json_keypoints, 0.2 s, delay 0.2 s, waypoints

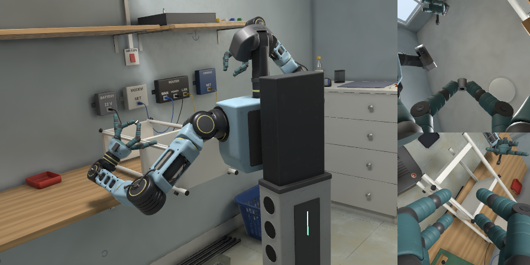R 331 -56 1233, -11 66 -75, 50 69 53, 29, tips 18 -22 131, 19 23 131, -19 22 131, -19 -23 131. L 331 372 1068, 4 -71 71, 61 57 54, 112, tips 19 92 115, 19 -92 115, -19 -14 131, -19 10 131. Base. Camera -992 760 1346, 87 -43 -23, -45 -89 -8
{"right": {"points": [344.5, -134.6, 1322.5, 319.0, -72.6, 1220.1, 343.3, -39.1, 1246.0], "thumb": [18.4, -22.3, 131.3], "index": [18.6, 22.7, 131.3], "middle": [-18.6, 22.1, 131.2], "ring": [-18.6, -22.5, 131.4]}, "left": {"points": [326.1, 457.3, 983.2, 370.8, 410.2, 1103.7, 290.3, 334.5, 1032.0], "thumb": [19.0, 92.3, 115.0], "index": [18.6, -91.7, 115.2], "middle": [-18.6, -14.1, 131.4], "ring": [-18.6, 10.1, 131.2]}, "base": [0.0, 0.0, 0.000]}

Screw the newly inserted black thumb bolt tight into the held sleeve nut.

{"right": {"points": [344.4, -135.0, 1322.3, 318.9, -72.6, 1220.0, 343.3, -39.1, 1246.0], "thumb": [18.4, -22.9, 131.3], "index": [18.6, 22.8, 131.2], "middle": [-18.6, 22.0, 131.3], "ring": [-18.6, -22.3, 131.5]}, "left": {"points": [267.1, 482.3, 913.2, 321.5, 445.8, 1033.4, 267.6, 352.8, 957.3], "thumb": [19.0, 91.9, 114.4], "index": [18.6, -91.8, 115.0], "middle": [-18.6, -2.7, 126.8], "ring": [-18.6, -2.5, 125.3]}, "base": [-0.1, 0.2, 0.000]}
